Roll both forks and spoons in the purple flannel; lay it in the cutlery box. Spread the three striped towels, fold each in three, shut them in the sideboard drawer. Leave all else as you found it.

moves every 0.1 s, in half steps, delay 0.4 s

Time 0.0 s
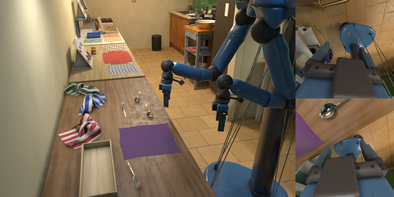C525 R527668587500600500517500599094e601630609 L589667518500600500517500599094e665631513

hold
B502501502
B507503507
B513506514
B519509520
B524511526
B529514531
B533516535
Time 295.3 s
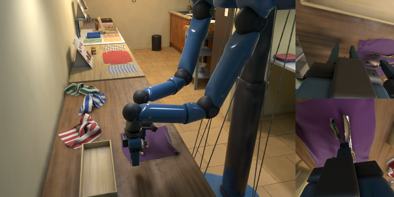C525 R491680508499600500403499476002e547618565 L483671456500600500481500598035e560619477

hold
R500500500
hold
hold
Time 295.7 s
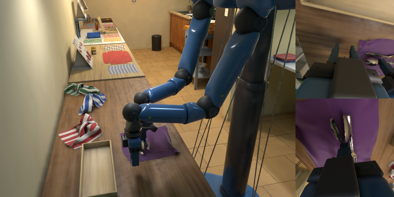C525 R491683508499600500403499476002e547619565 L483671456500600500481500598035e560619477

R500498500500500500510
hold
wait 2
R502500501
hold
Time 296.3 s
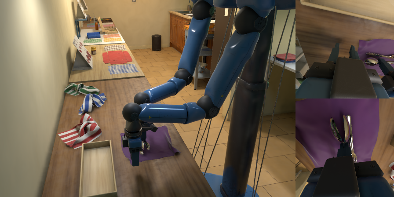C525 R491683508499600500403499476005e547619565 L483671456500600500481500598035e560619477

hold
hold
R500502500
R500504500
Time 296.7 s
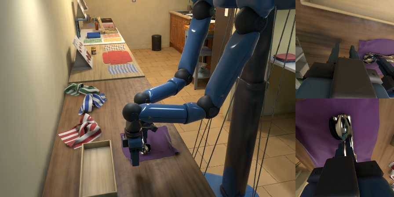C525 R491683508499600500403499476012e547619565 L483671456500600500481500598035e560619477

R500506500
R500506500
R500508500
R500508500
R500506500
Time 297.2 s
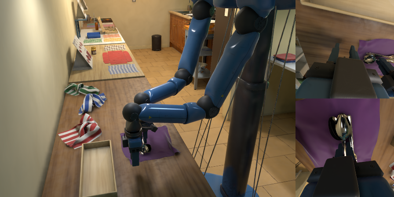C525 R491684508499600500403499476012e547619565 L483671456500600500481500598035e560619477

R500508500
hold
hold
hold
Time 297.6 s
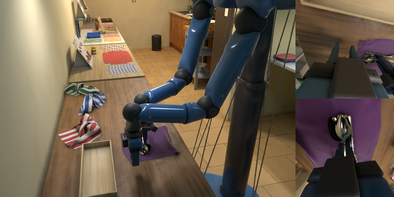C525 R491685508499600500403499476012e547618565 L483671456500600500481500598035e560619477

R502504501
R502500501
R500496500
R500494500
hold
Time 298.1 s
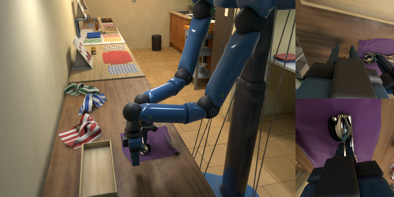C525 R491685508499600500403499476012e547618565 L484671456500600500481500598035e560619477

hold
hold
hold
hold
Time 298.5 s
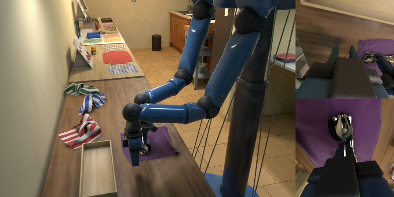C525 R491684508499600500403499476012e547619565 L483671456500600500481500598035e560619477

R500490500500500500507 L499500502500500500507
R500480500 L498500506
R500470503 L496498512
R499462504500504500500 L494498515
